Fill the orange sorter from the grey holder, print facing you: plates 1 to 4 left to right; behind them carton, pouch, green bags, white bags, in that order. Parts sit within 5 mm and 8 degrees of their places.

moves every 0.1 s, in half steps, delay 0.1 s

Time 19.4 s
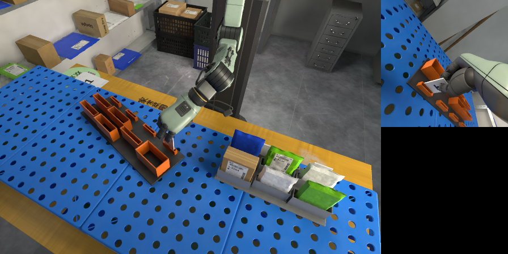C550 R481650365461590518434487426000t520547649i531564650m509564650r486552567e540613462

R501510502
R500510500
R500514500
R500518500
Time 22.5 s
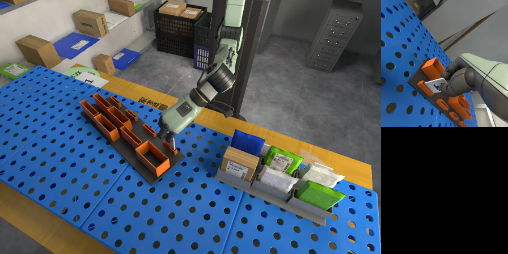C550 R481651365460590519434486427000t520547649i531564650m509564650r486552567e540613463

R500510500
R500510500
R500510500
R500510500
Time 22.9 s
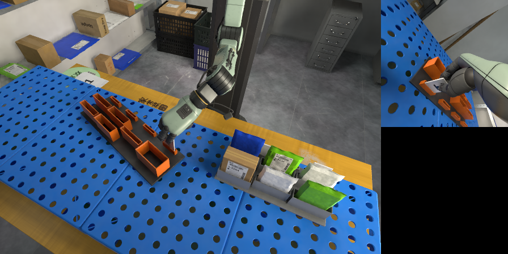C550 R481653365460590519434486427000t520547649i531564650m509564650r486552567e540613463

R500510500
R500508500
R500508500
R500510500
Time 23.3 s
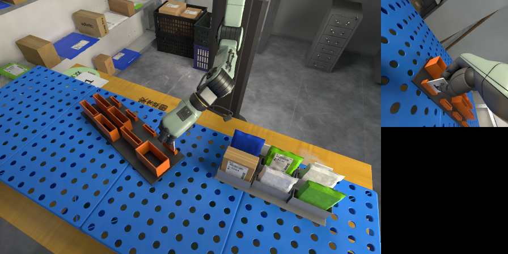C550 R481655365460590519434486427000t520547649i531564650m509564650r486552567e540613463

R500510500
R500508500
hold
hold
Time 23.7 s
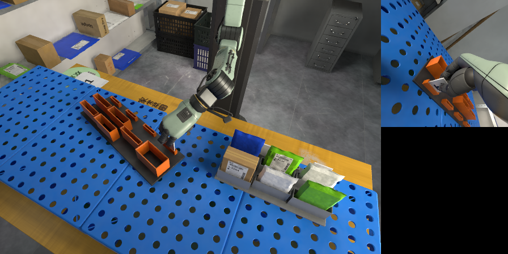C550 R481657365460590518434486427000t520547649i531564650m509565650r486552567e540613463

R499500498
hold
hold
hold
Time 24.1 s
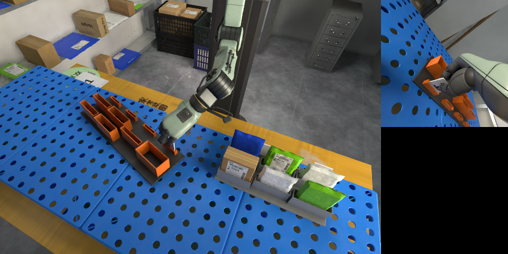C550 R481657365460590519434486427000t520547649i531564650m509565650r486552567e540613463

Rt505524490i497490496m498490495
Rt502511496i499495498m499496498
Rt500499500i501500500m501500500
Ri500501500m501501500
Ri500501500
Rt501500500i499501500m500501500
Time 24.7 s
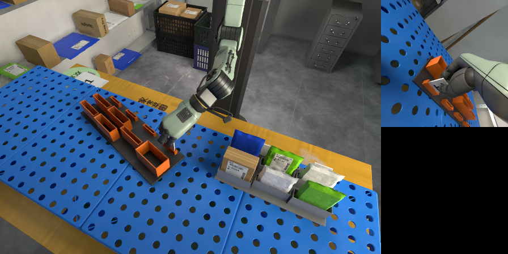C550 R481657365460590519434486427002t520544649i531565650m509566650r486552567e540613463

Rt500499500i500502500m500502500
Rt500495500i500507500m500506500r500499502
Rt500493500i500507500m500507500r500498506
Rt500495500m499505500r501497508
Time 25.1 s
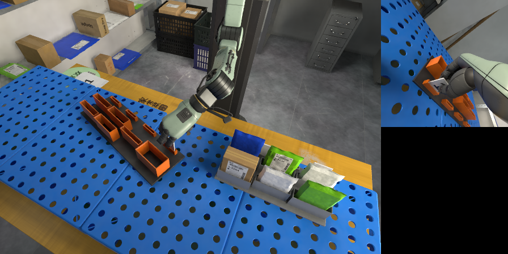C550 R481657365460590519434486427008t520542649i531569650m509570650r486551568e540613463

Rt500499500r501498508
Rr500499506
Rr500500504
hold
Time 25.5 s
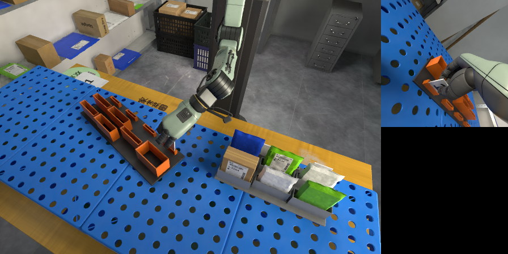C550 R481657365460590519434486427015t520539649i531573650m508573650r486548578e540613463

hold
R501498502r500500501
R501494502
R501478502
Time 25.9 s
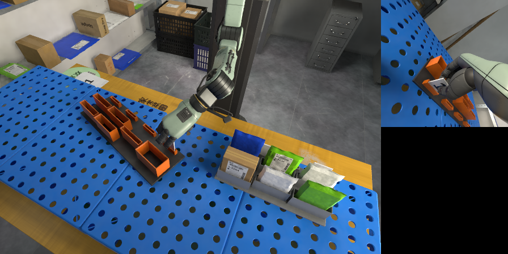C550 R481656365460590518434486427015t520539649i531573650m508573650r487548579e540613463

R500456500
R514440503498498501500
R534432511498494504500
R568438522496488505500t500499500
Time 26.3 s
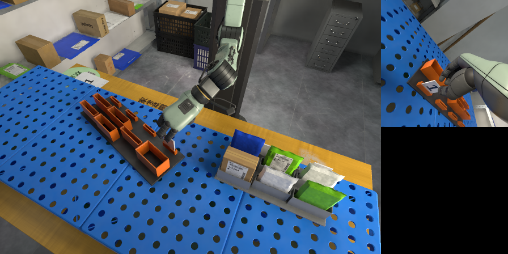C550 R483646366460590517435485426014t520540649i531573650m508573650r487548580e540613464

R599450530494480509500
R618462537493476512500i500501500m500501500
R626472538493476512500i500500499m501500500
R628484533492476510500t500499500i500502500m500501500
